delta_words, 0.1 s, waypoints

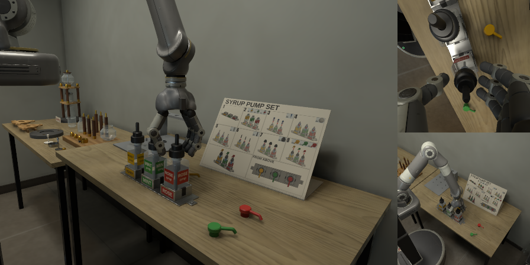R -62 228 754, 1 100 0, 92 -1 39, 58, tips 0 -41 176, 30 39 178, 0 40 178, -30 39 178. Base. Camera 381, 1 23 97, 100 -3 0

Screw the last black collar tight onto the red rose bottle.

R right 3 near 3 ccw 44 open 1t500500500i500499500m500500500r500499500 B500500500
